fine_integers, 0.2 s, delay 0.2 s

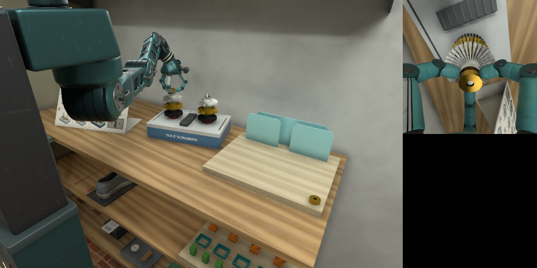R 645 277 1005, 0 0 -100, -84 54 0, 35, tips 0 -26 135, 21 12 135, -23 13 136. Base. Camera -215 -488 1366, 73 51 -45, 57 -82 0
64507,27662,100484,15069,-27563,16,3492,0,-2591,13497,2145,1239,13476,-2304,1330,13556,0,0,0

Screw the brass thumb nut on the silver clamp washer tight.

64495,27604,100378,23248,-21068,-90,3071,0,-2445,13581,2112,1177,13554,-2119,1239,13522,19,-1,1
